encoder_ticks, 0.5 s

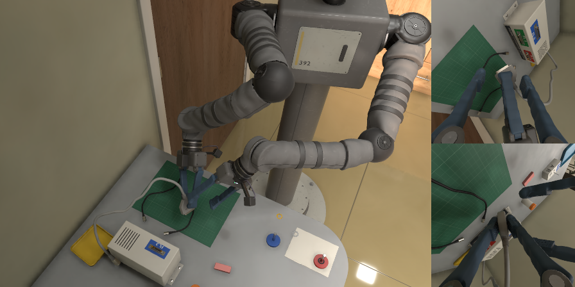R joints 106 -16 142 128 0 -91 -65, 524 -358 99, 76 6 -65, 43 70 57, 13. L joints 66 -9 -77 73 -142 67 79, 528 -313 135, 23 -61 -76, 25 -72 65, 72. Camera 1095 -203 1154, -61 -8 -79, -14 99 1
3255,1861,3665,3500,2053,1012,1304,13,2796,1950,1172,2879,429,2815,2951,72

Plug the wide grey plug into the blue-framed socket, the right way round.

3305,1827,3620,3418,1841,1259,1478,0,2761,2074,1158,3052,366,2837,3028,72
